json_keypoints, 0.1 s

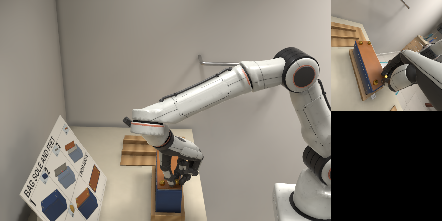R 526 93 139, 1 -1 -100, -66 -75 0, 6, tips 20 54 176, 34 79 178, 8 83 177, -13 57 84, -30 57 76. Base. Camera 431 1059 862, 12 -89 -45, -99 -16 4
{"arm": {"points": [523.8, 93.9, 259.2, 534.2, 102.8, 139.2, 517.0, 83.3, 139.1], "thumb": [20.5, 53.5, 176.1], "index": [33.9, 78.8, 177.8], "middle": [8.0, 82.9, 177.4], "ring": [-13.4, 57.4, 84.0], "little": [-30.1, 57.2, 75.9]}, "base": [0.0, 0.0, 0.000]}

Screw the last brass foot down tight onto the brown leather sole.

{"arm": {"points": [522.5, 94.0, 260.0, 530.3, 105.5, 140.1, 517.1, 81.4, 140.0], "thumb": [20.5, 53.2, 176.0], "index": [33.7, 79.9, 177.8], "middle": [8.0, 84.4, 177.5], "ring": [-13.5, 56.6, 86.1], "little": [-30.1, 57.2, 78.0]}, "base": [-0.2, 0.0, 0.000]}
